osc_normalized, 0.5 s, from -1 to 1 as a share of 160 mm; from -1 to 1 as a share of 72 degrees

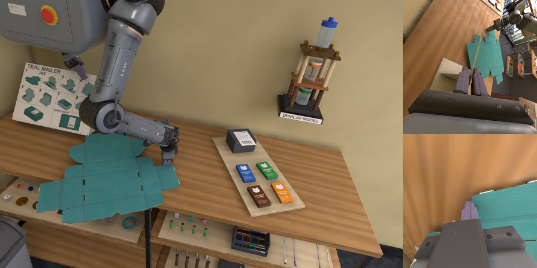R 185 -277 16, 19 11 -98, -86 -46 -22, 0. L 388 246 252, -27 -70 -66, -83 -18 53, 13. Base. Camera -681 -597 836, 81 16 -57, 26 -96 10

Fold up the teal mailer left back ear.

[0.000, 0.000, 0.000, 0.000, 0.000, 0.000, 1.00, 0.000, 0.000, 0.000, 0.000, 0.000, 0.000, 1.00, 0.000, 0.000, 0.000]
